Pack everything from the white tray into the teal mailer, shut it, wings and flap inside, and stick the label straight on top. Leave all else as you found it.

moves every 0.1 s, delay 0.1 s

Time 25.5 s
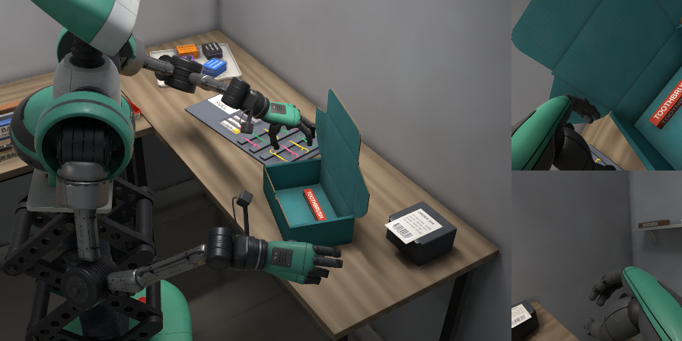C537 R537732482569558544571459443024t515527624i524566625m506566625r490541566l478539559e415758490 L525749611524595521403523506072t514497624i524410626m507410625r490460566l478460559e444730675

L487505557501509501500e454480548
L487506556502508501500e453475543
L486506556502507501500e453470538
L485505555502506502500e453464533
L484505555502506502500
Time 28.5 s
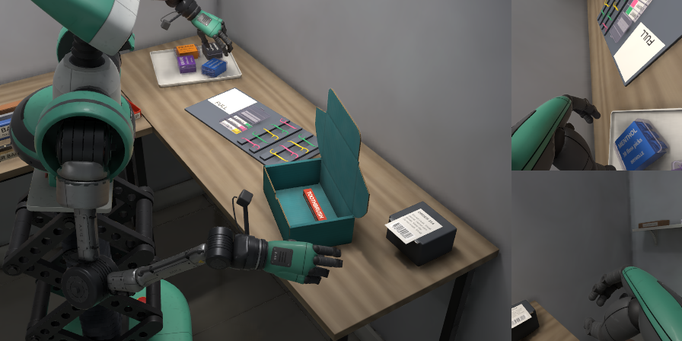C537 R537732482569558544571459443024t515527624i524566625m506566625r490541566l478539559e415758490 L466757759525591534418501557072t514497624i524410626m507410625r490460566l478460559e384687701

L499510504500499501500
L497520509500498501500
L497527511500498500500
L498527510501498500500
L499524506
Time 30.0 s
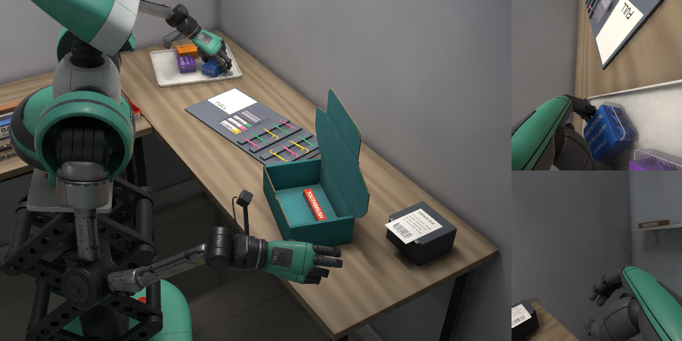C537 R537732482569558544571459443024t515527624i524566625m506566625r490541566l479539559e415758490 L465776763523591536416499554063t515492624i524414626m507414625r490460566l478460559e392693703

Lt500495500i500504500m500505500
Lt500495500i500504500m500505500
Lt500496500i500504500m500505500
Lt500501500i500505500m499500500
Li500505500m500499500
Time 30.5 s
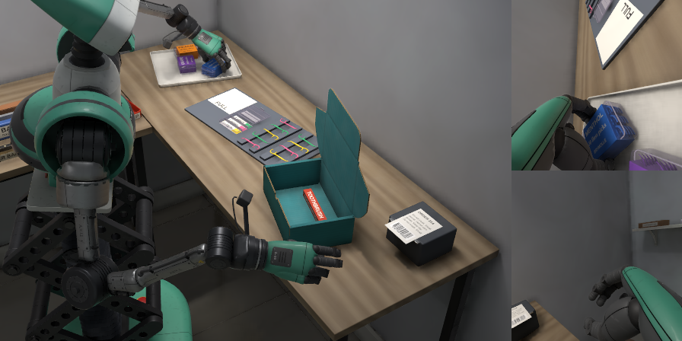C537 R537732482569558544571459443024t515527624i524566625m506566625r490541566l479539559e415758490 L465776763523591536416499554055t515489624i524419626m506419625r490460566l478460559e392693703

Lt500496500i500501500m500502500
Lt500489499i500502499m500505499r500500499l500500499
Lt501483498i499504499m500507498r500500497l501500497
Li499506499m500507498
Lt501485499i499508500m500509499r500500497l501499497
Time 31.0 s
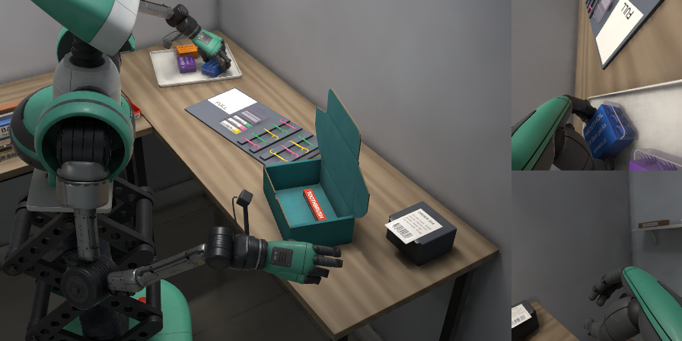C537 R537732482569558544571459443024t515527624i524566625m506566625r490541566l479539559e415758490 L465776763523591536416499554052t516487624i523420625m506420625r490460563l479460557e392693703

Lr500500497
Lr500500497l500500498
Lt500485498i500507499r500500497l500500498
L500498500
L500487500r500499497l500499498
L500474499
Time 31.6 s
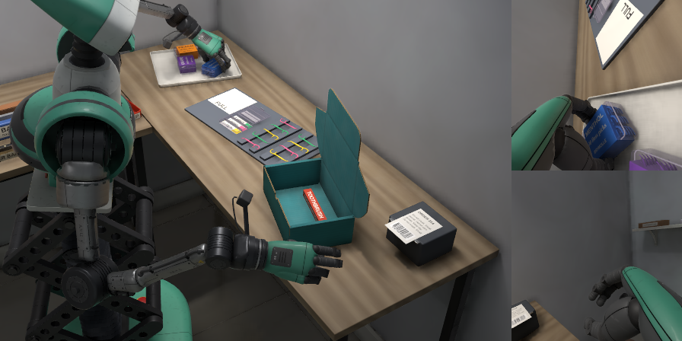C537 R537732482569558544571459443024t515527624i524566625m506566625r490541566l479539559e415758490 L465775763523591536416499554051t515487624i524421625m506420626r491460559l479460553e392692702

L502463492501501500500
L506462482501503499500r499499499l500499499
L512472466501504498500
L516485452501506497500
L519494445501507497500t501484498r500498499l500500499
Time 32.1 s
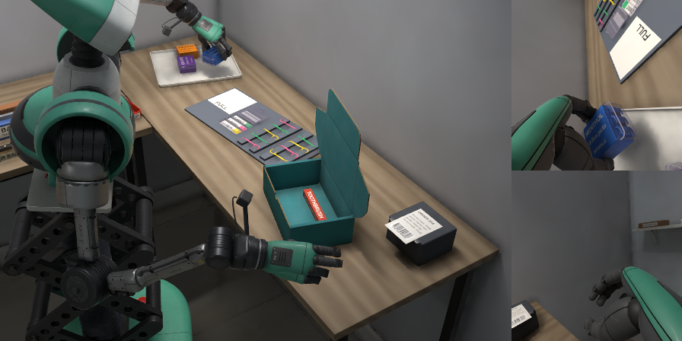C537 R537732482569558544571459443024t515527624i524566625m506566625r490541566l478539559e415758490 L468760754526590536418500558051t515487624i524421625m506420626r490458556l478458551e381685700

L520496444502507496500
L519496444501507496500
L519496444501507497500
L519496445501507497500
L519496445501507497500
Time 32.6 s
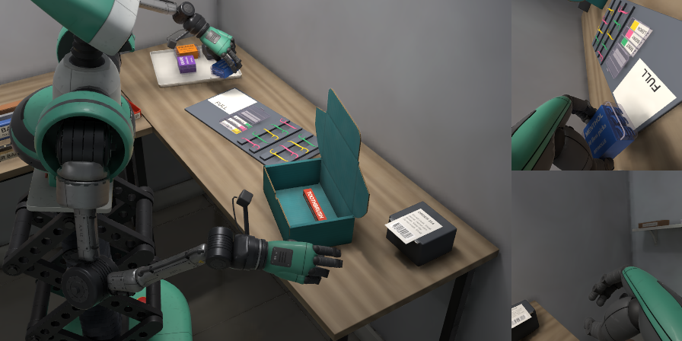C537 R537732482569558544571459443024t515527624i524566625m506566625r490541566l479539559e415758490 L480758725536587535426503567051t515487624i524421625m506420626r490457556l478458551e377682698

L519495445500507497500
L520496444500507498500
L520496445500507498500
L519496445500507498500
L519496445500507499500
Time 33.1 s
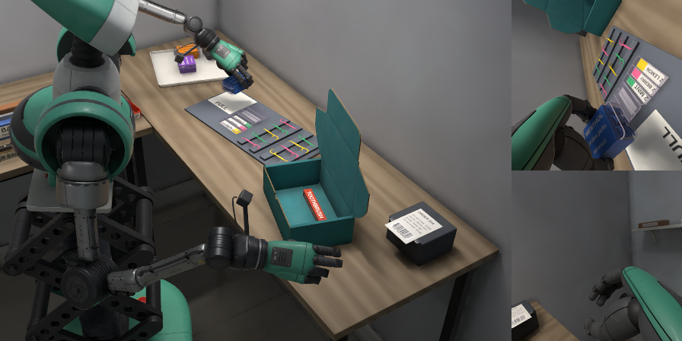C537 R537732482569558544571459443024t515527624i524566625m506566625r490541566l479539559e415758490 L491756698543585531435506576051t515487624i524421625m506420626r490457556l478458551e382680700

L519497446500507499500
L520497446500506499500
L520496446500506499500
L519495446500506499500
L519495447499506500500
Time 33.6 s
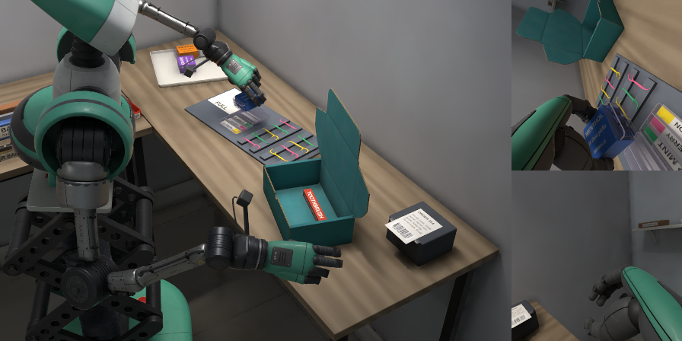C537 R537732482569558544571459443024t515527624i524566625m506566625r490541566l479539559e415758490 L502754669548584525445506583051t515487624i524421625m506420626r490457556l478458551e394688703

L519494446499506500500
L519494446500506500500
L518494445500506500500
L518494445499506501500
L517493445499505501500
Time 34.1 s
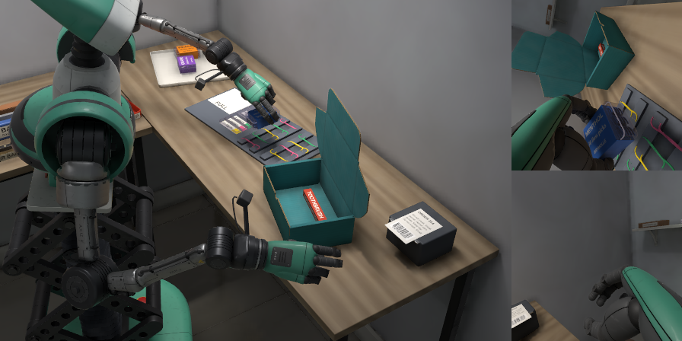C537 R537732482569558544571459443024t515527624i524566625m506566625r490541566l478539559e415758490 L512752641550585519455507589051t515487624i524421625m506420626r490457556l478458551e412707700

L517493445500505502500
L516493444500505502500t502484498
L517493444500505502500
L516495444500505502500
L516496443500505502500
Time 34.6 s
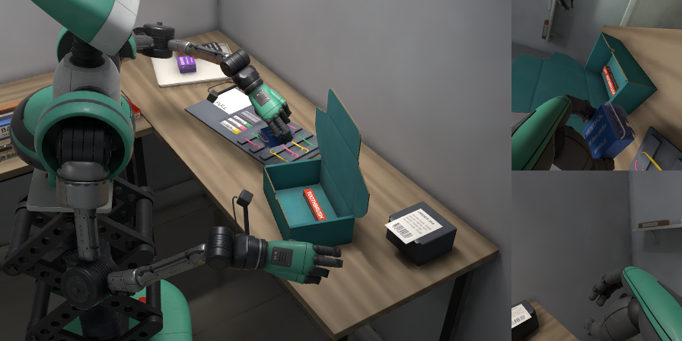C537 R537732482569558544571459443024t515527624i524566625m506566625r490541566l479539559e415758490 L521749612548587515463505593051t516487625i524421625m506421626r490457556l478458551e437721686

L515497443500505502500
L516498443500505503500
L516500443500505503500
L516502443500504503500
L515503443500504503500
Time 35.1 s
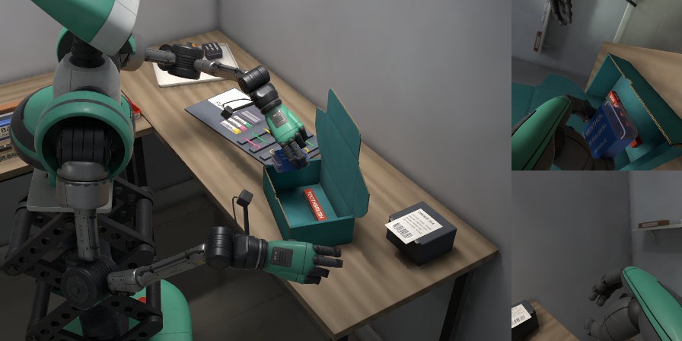C537 R537732482569558544571459442024t515527624i524566625m506566625r490541566l479539559e415758490 L530749580544589512471502596051t516487625i524421625m506421626r490457556l478458551e457724664

L514504445500504503500
L512503455500504502500
L509503467500503502500
L505501483
hold
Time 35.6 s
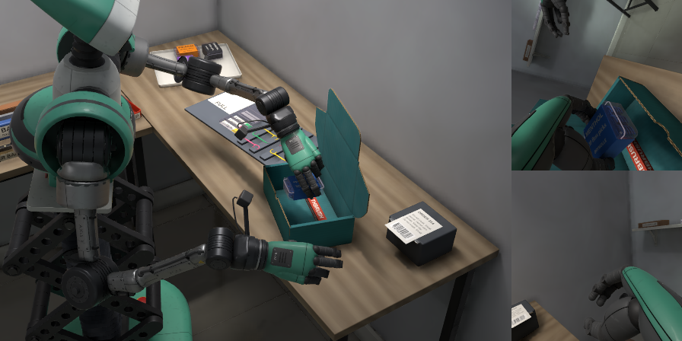C537 R537732482569558544571459442024t515527624i524566625m506566625r490541566l479539559e415758490 L536751560540591511476500597051t516487625i524421625m506421626r490457556l478458551e465722645

hold
hold
hold
L500500500
L501506500t500485498
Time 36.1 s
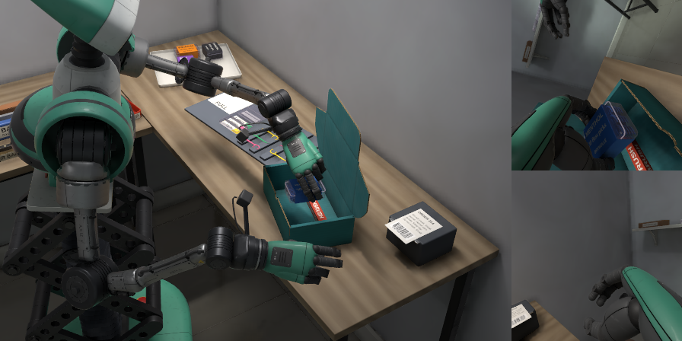C537 R537732482569558544571459443024t515527624i524566625m506566625r490541566l478539559e415758490 L536751560541591510476500597051t516487625i524421625m506421626r490457556l478458551e465722645

L502516501
L501526500500499499500
L498531500
L496532499e494511502
L494532499
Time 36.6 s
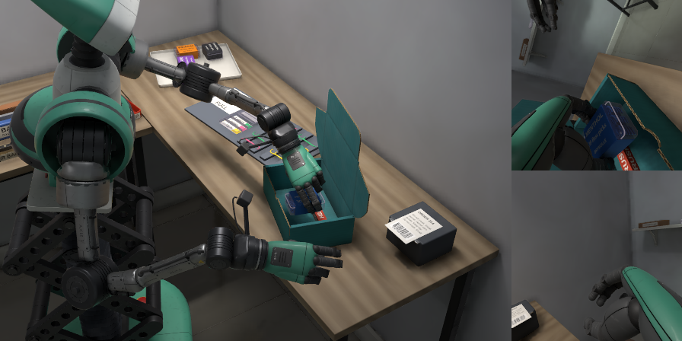C537 R537732482569558544571459443024t515527624i524566625m506566625r490541566l479539559e415758490 L536763560541590511475500597051t516487624i524421625m506421626r490457556l478458551e463727645

L495529498
L498524499
L505517501
L512509503
L515504503
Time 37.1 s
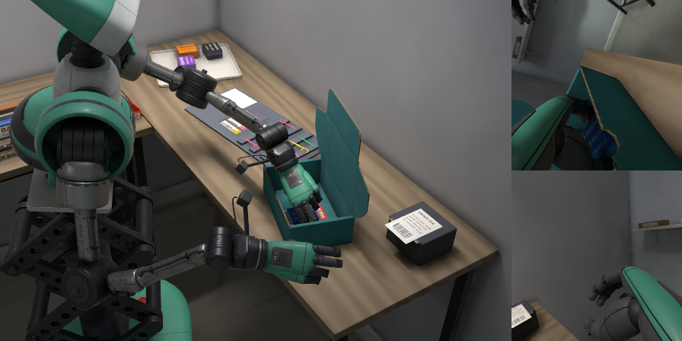C537 R537732482569558544571459443024t515527624i524566625m506566625r490541566l478539559e415758490 L536774560541590511475500597051t516487624i524421625m506421626r490457556l478458551e461731644

L514504503
L510505503
hold
hold
hold
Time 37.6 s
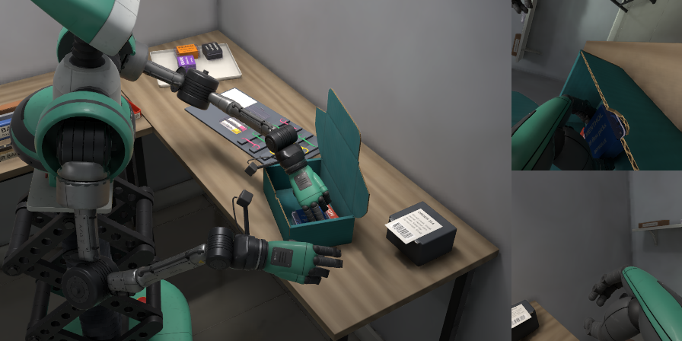C537 R537732482569558544571459443024t515527624i524566625m506566625r490541566l479539559e415758490 L541776561542590510475500597051t516487624i524421625m506421626r490457556l478458551e462730642

hold
hold
L500499500e495508495
Le490518489
L500500501t499484498m500508498e486523484
Le486522483
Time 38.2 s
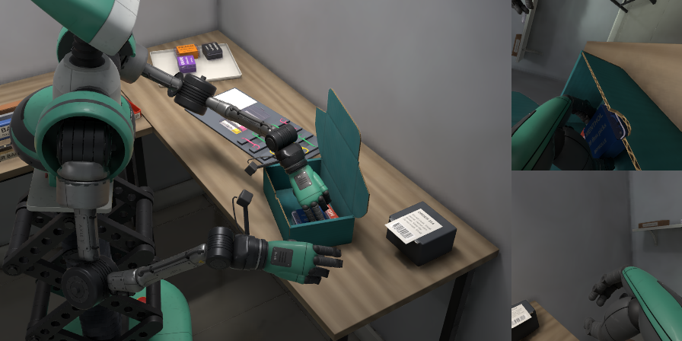C537 R537732482569558544571459443024t515527624i524566625m506566625r490541566l478539559e415758490 L541776561541590510476500597051t516487624i524421625m506421626r490457556l478458551e458736639

L501500502500500500500e486520481
Le486518480
L500500501
hold
hold
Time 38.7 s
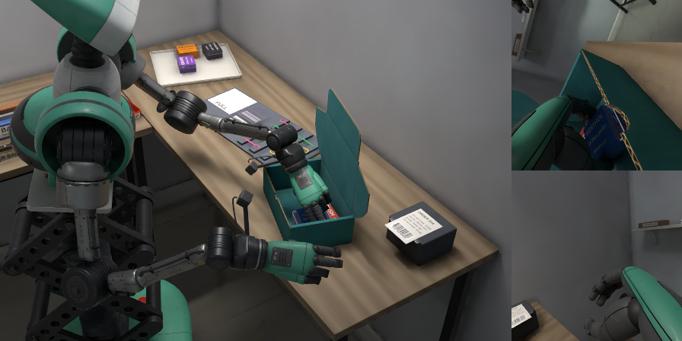C537 R537732482569558544571459443024t515527624i524566625m506566625r490541566l479539559e415758490 L541776561541590510476500597051t515487624i524421625m507420625r490457556l478458551e453742632

hold
Lt501488499i499505500m500506499
Lt500496500i500502500m500502500
Lt500501500i500499500m500499500
Lt500501500i500499500m500499500
Lt500501500i500498500m500498500
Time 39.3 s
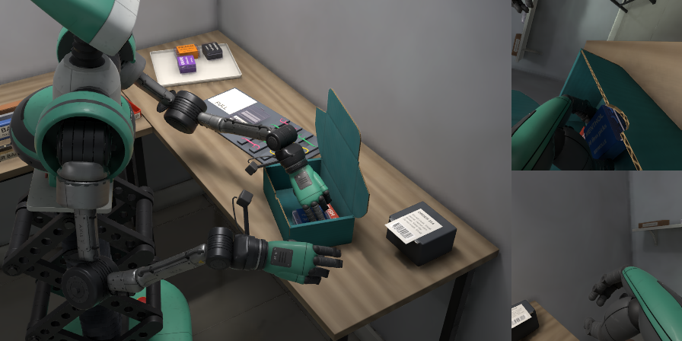C537 R537732482569558544571459443024t515527624i524566625m506566625r490541566l479539559e415758490 L541776561542590510476500597055t515489625i524419626m507419626r490457556l478458551e453742632

Lt500502500i500498500m500498500
Lt500505500i500495500m500495500r500501501l500501501
Li500495500m500495500r500501502
Lr500502506l501502505
Lt500501500r500501504l501501504
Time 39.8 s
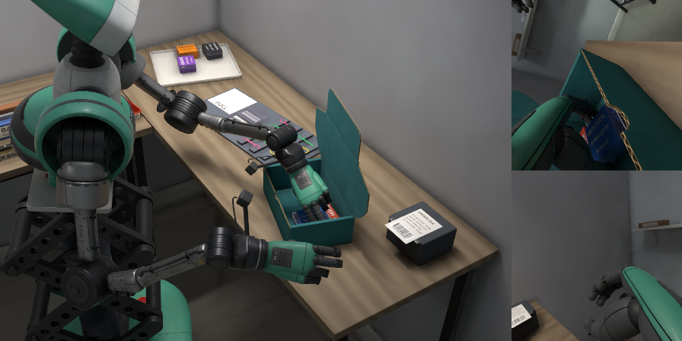C537 R537732482569558544571459443024t515527624i524566625m506566625r490541566l478539559e415758490 L541776561542590510476500597065t515494625i524413626m507413626r490458558l478460553e453742632

Lr500501507l501501506
Lr500501505
L500499500r500501503l501501503
Lr500500502
L500497500r500500501l500500501
L500487500
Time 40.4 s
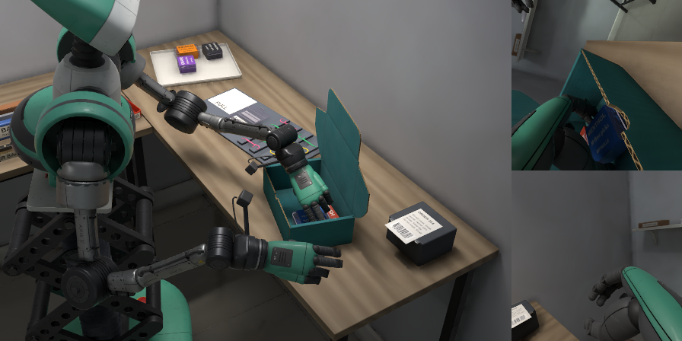C537 R537732482569558544571459443024t515527624i524566625m506566625r490541566l478539559e415758490 L541776561542590510476500597066t515494625i524413626m507413626r490460566l479461559e454742632

L500473501e504496498
L500458501e508491498
L499449503e512486503
L495451515500499498500e512484523
L490462532500498496500e506486544
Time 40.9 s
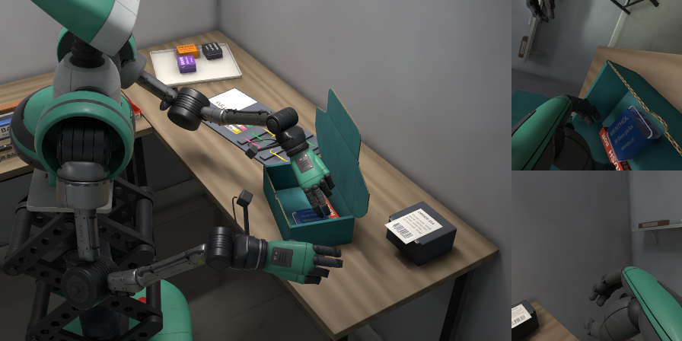C537 R537732482569558544571459443024t515527624i524566625m506566625r490541566l479539559e415758490 L541758562542590510476500597066t515494625i524413626m507413626r490460566l479461560e458737635

L486479547500498495500
L484490555499498494500
L483497559499498494500e469514545
L484496559500497494500
L484497559500497494500
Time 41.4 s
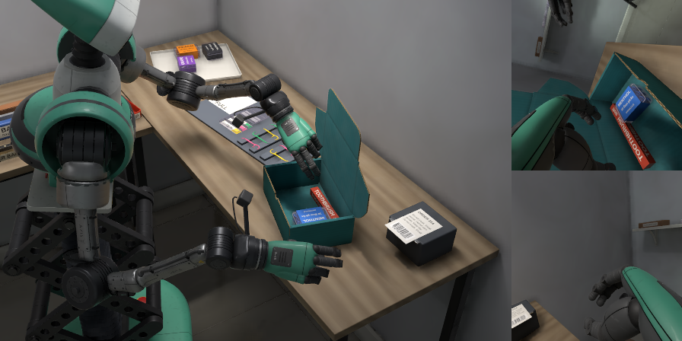C537 R537732482569558544571459443024t515527624i524566625m506566625r490541566l479539559e415758490 L534749586550586510472505596066t515494625i524413626m507413626r490460566l479461560e447740659

L483497559500497495500
L483497559499496495500
L483496558500496495500
L483497558500496496500
L483496557500495497500
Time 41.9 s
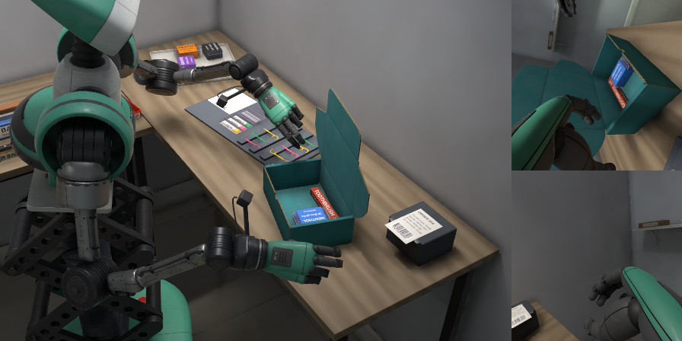C537 R537732482569558544571459443024t515527624i524566625m506566625r490541566l478539559e415758490 L525746616558581513467508594066t515494625i524413626m507413626r490460566l479461560e427737681

L483497557500494497500
L482497556500494497500
L481497556500494498500
L481497556501493498500
L481497554501492499500e456469516
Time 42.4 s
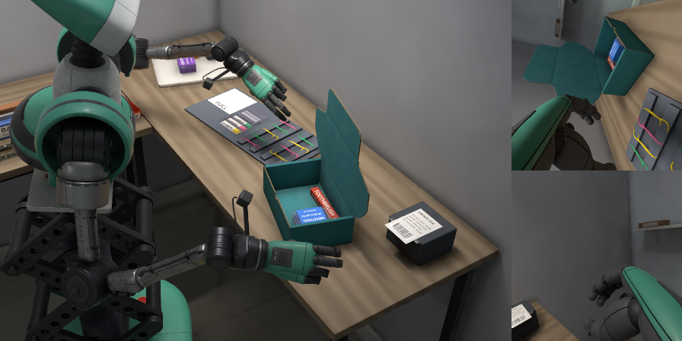C537 R537732482569558544571459443024t515527624i524566625m506566625r490541566l479539559e415758490 L516744645560578518458511590066t515494625i524413626m507413626r490460566l479461560e403723696

L480498552501491499500e458491502
L478499553501490500500e458510492
L475500555501489500500
L473500556501488501500
L471501555501486501500
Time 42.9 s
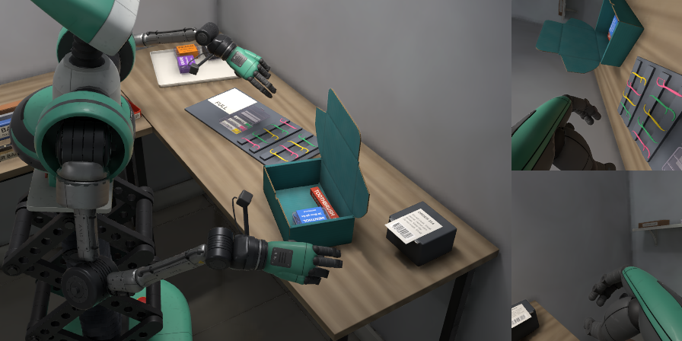C537 R537732482569558544571459443024t515527624i524566625m506566625r490541566l479539559e415758490 L505743671559576528445512583066t515494625i524413626m507413626r490460566l479461560e383725692

L470503554500485501500
L469503552500485501500
L468504551499484502500
L466505550499483502500
L465506549498482502500
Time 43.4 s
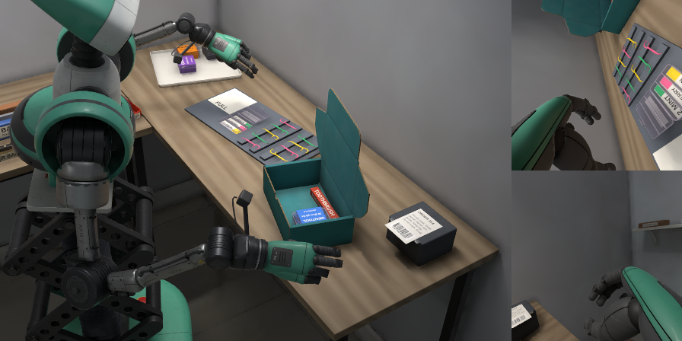C537 R537732482569558544571459443024t515527624i524566625m506566625r490541566l479539559e415758490 L489743698549577541427512567066t515494625i524413626m507413626r490460566l479461560e370733682

L465506548497482501500
L464507548495481501500e485505485
L464508547495481501500
L464508546494480501500
L465508546493480501500
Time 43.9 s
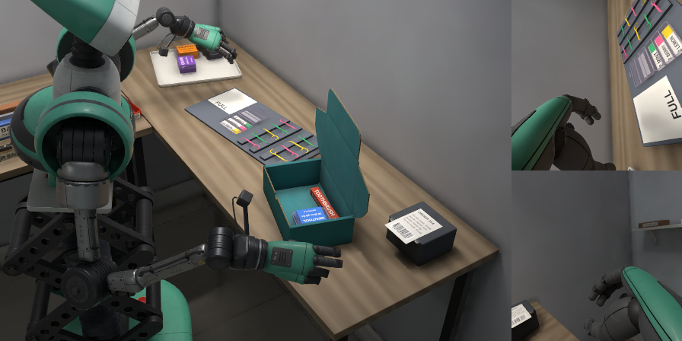C537 R537732482569558544571459443024t515527624i524566625m506566625r490541566l479539559e415758490 L471746722534581548409514540066t515494625i524413626m507413626r490460566l479461560e363736674

L466509545493480500500
L467510544493481500500
L469510543492481500500
L470510542491481500500
L470510541491481500500
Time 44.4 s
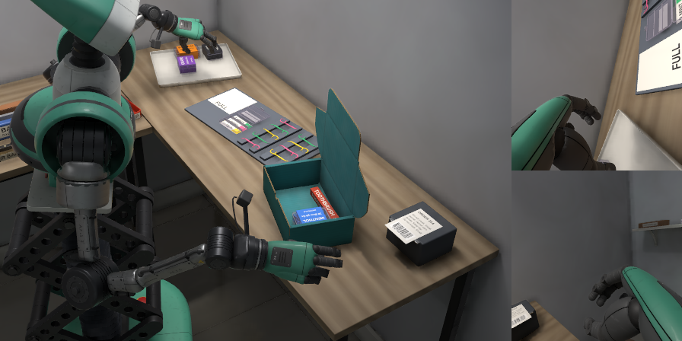C537 R537732482569558544571459443024t515527624i524566625m506566625r490541566l479539559e415758490 L454751745518587545402518505066t515494625i524413626m507413626r490460566l479461560e362737673

L471511540492482500500
L476509533493485500500
L483506525495489500500
L491503513497494500500
hold
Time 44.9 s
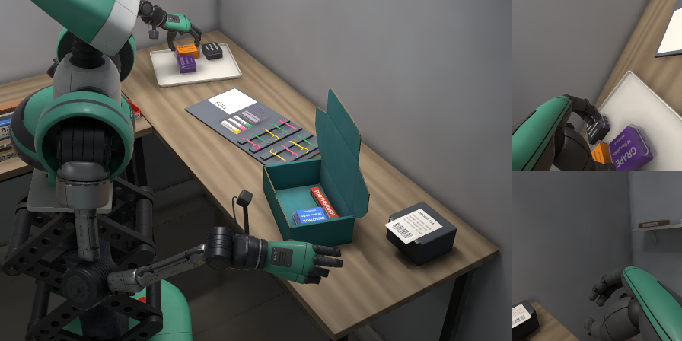C537 R537732482569558544571459443024t515527624i524566625m506566625r490541566l479539559e415758490 L441756762508593537404517478066t515494625i524413626m507413626r490460566l479461560e365735676

hold
L500499500
L500501501
L502510502
L504520504501500500500
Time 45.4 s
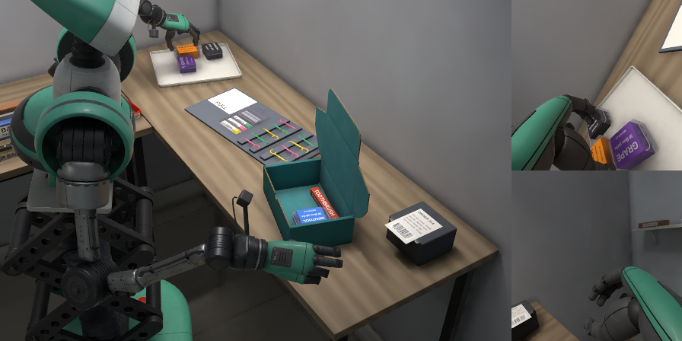C537 R537732482569558544571459443024t515527624i524566625m506566625r490541566l479539559e415758490 L441758762507593537404517477066t515494625i524413626m507413626r490460566l479461560e365736676

L504527505
L504528505
L502525503
L501521501
L500518500
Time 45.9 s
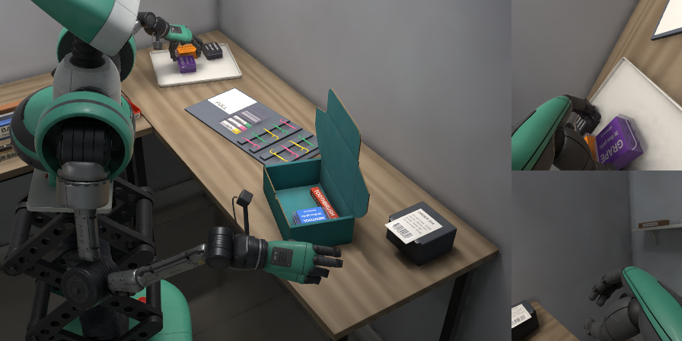C537 R537732482569558544571459443024t515527624i524566625m506566625r490541566l479539559e415758490 L443769764507592537404517477066t515494625i524413626m507413626r490460566l479461560e367739675

L500517500
L500511500
hold
L500501500
Lt501498500i500502500m500502500
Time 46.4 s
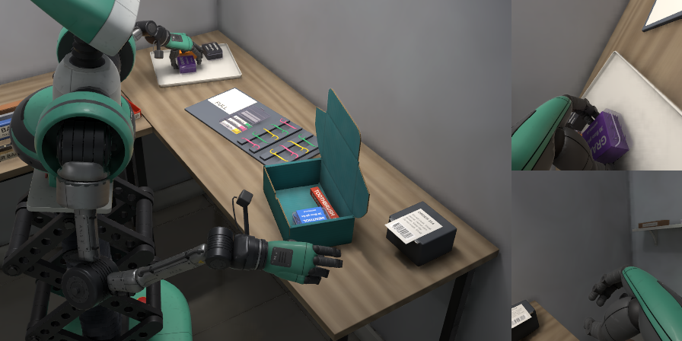C537 R537732482569558544571459443024t515527624i524566625m506566625r490541566l479539559e415758490 L443775764507592538404517477066t514494625i524413626m507413626r490460566l479461560e368740674

Lt501496500i500504500m500505500
Li500504500
Lt501495500i500505500m500505500
Li500505500m500505500
Lt501495500i500505500m500506500
Lt501500500i500505500m500500499
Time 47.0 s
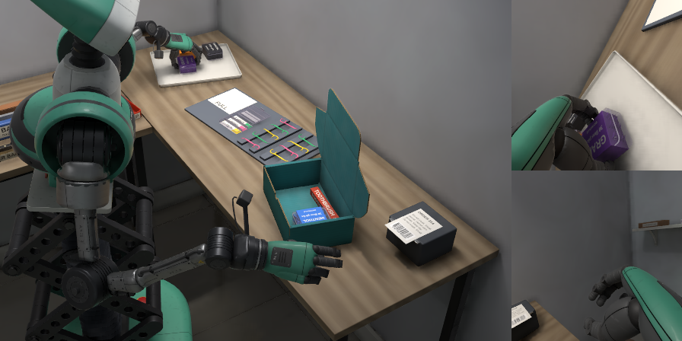C537 R537732482569558544571459443024t515527624i524566625m506566625r490541566l479539559e415758490 L443775764507592538404516477056t514491624i524420626m507420626r490460566l479461560e368740674

Lt501499500i500501500m500501499
Lt501493500i500502500m500504499r500500499l500500499
Lt501487499i499504499m499507499r500500497l500500497
Lt501484499i499506499m499507499l501500497
Li499506499m500507499r500500497
Lt501484498i500508499m500509498r500500497l501499498
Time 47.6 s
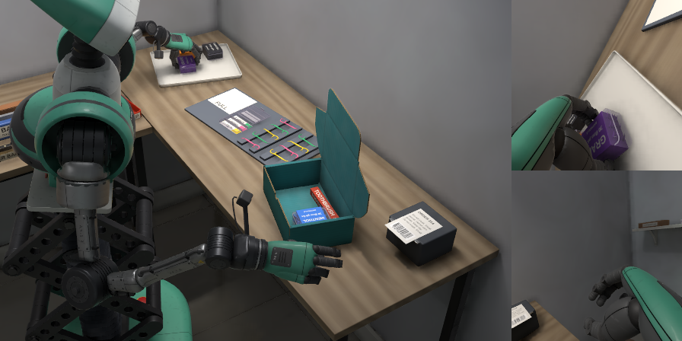C537 R537732482569558544571459443024t515527624i524566625m506566625r490541566l479539559e415758490 L443775764507592538404517477050t515488624i524423625m506422625r490460562l479461556e368740674

Lr500500497l501499498
Lr500500497l500500498
L500498500i499507499r500500497l500500498
L500488500
L500476500r500499498l500499498
L503464495501503500500
L507460488503505500500e492489504
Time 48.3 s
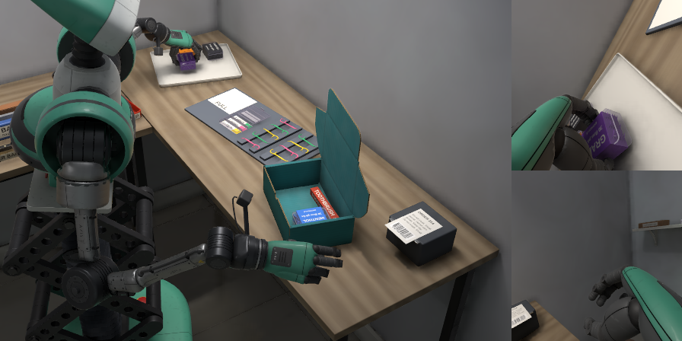C537 R537732482569558544571459443024t515527624i524566625m506566625r490541566l479539559e415758490 L443769764507592538404517477049t515487624i524423625m506422625r490459558l479460552e367738675

L515465476505510500500r499499499l500499499
L522475465507515500500
L526484458508518500500
L528486456509518501500r500499499
L528487455508518501500
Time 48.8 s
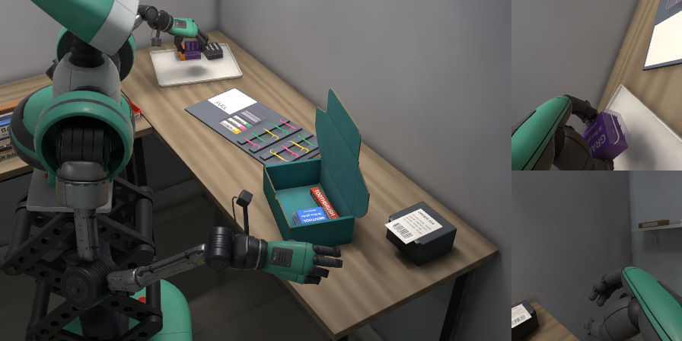C537 R537732482569558544571459443024t515527624i524566625m506566625r490541566l479539559e415758490 L453755749517588545402518501049t515487624i524423625m506422625r490458557l478458551e363737673

L529487455507519500500
L530489454507519500500
L531490454506519500500
L532491453505519500500
L532492454504519499500
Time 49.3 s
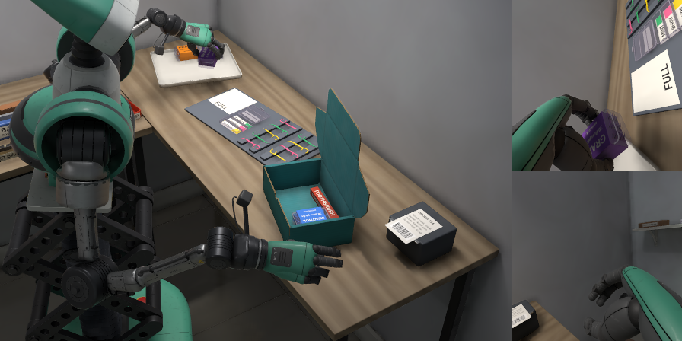C537 R537732482569558544571459443024t515527624i524566625m506566625r490541566l478539559e415758490 L469749726531582548407515535049t515487624i524423625m506422625r490458556l478458551e363736673

L532494454504518499500
L532494453503518499500
L532494453502517499500t500486498r500499499
L532495453501516499500e515492518
L531496452500516499500
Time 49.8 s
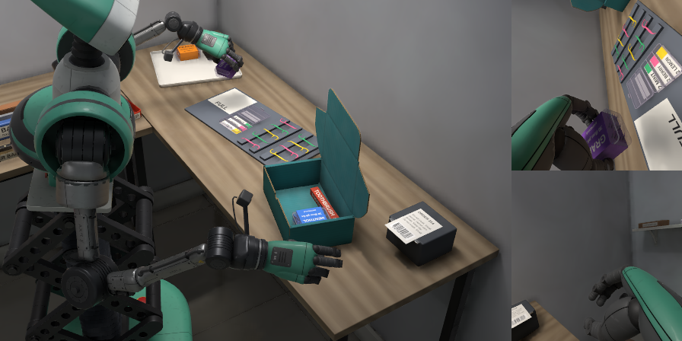C537 R537732482569558544571459443024t515527624i524566625m506566625r490541566l479539559e415758490 L487745699547579540424513564049t515488624i524424625m506423625r490457556l478458551e369734680

L530497451500515499500
L529496451499514498500
L527497450499514499500
L525497449498513500500
L524498447498512500500
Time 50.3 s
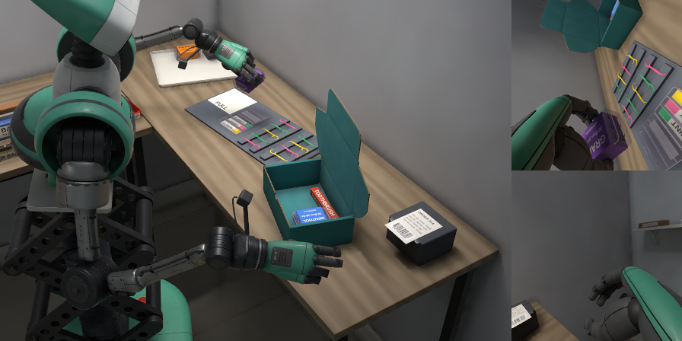C537 R537732482569558544571459443024t515527624i524566625m506566625r490541566l478539559e415758490 L500744676555578528441513580049t514488624i524424625m506423625r490457556l478458551e382728690

L523498446498511500500
L522498445498511501500
L519498445497510502500e541492508
L518499446497509502500e543513495
L517500445496508503500e545528484
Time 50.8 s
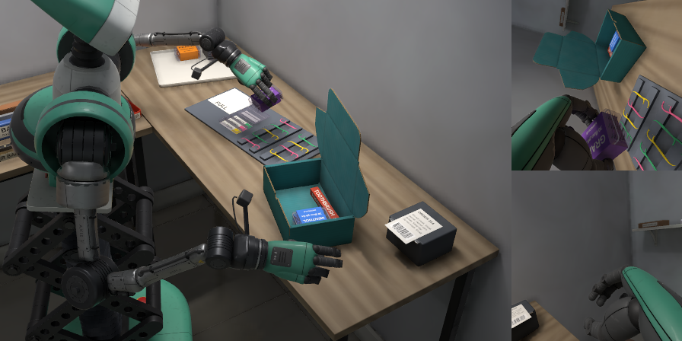C537 R537732482569558544571459443024t515527624i524566625m506566625r490541566l479539559e415758490 L511744649557581516456514588049t514488624i524424625m506423625r490457556l478458551e401723696

L516501444497508503500e546531478
L515501443497508504500e546528474
L514502443497507505500e545524471
L514501443497507505500e544519468
L513503443497506505500t499486499
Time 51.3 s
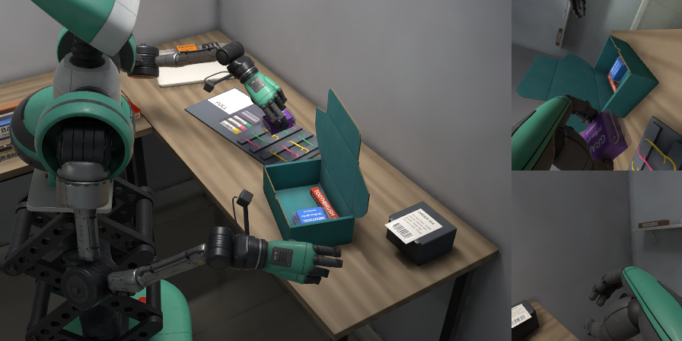C537 R537732482569558544571459442024t515527624i524566625m506566625r490541566l479539559e415758490 L519746620552585505466515593049t514488624i524424625m506423625r490457556l478458551e424736682

L513504444497506506500
L513505444497505507500
L513505445497505507500
L513505446496505506500
L510504456496505505500
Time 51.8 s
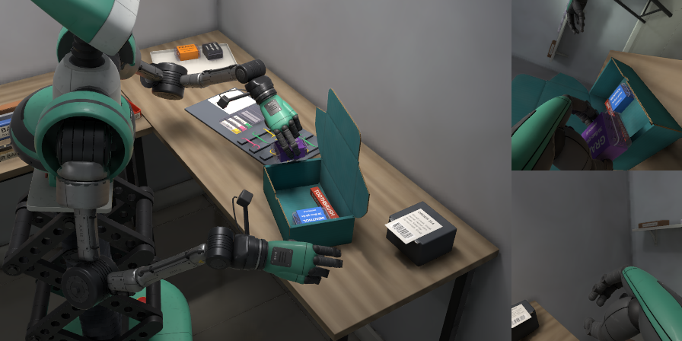C537 R537732482569558544571459443024t515527624i524566625m506566625r490541566l479539559e415758490 L525749591542591497473516595049t513488624i524424625m506423625r490457556l478458551e444740664

L507503468497503504500
L504501483t501485498
L502500494
hold
hold
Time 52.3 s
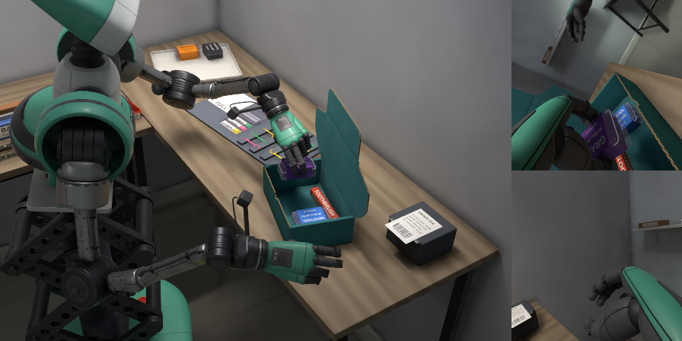C537 R537732482569558544571459443024t515527624i524566625m506566625r490541566l479539559e415758490 L528750579537592493476517596049t513488624i524424625m506423625r490457556l478458551e448740657

hold
L499509499500501500500
L497519498
L496527499t502485499
L497529499
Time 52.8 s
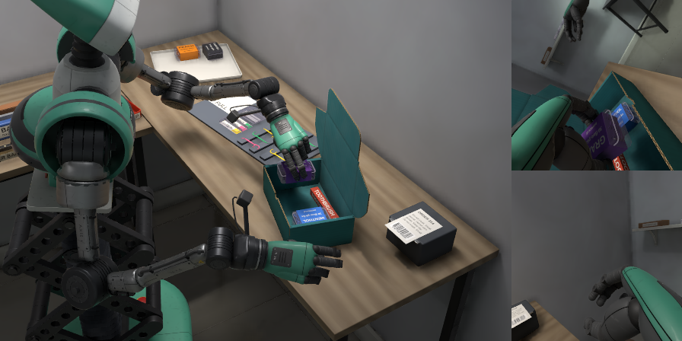C537 R537732482569558544571459443024t515527624i524566625m506566625r490541566l479539559e415758490 L527755579537592492477517596049t513488624i524424625m506423625r490457556l478458551e446742657

L497530499
L497530499
L498527500
L500523500
L505515501
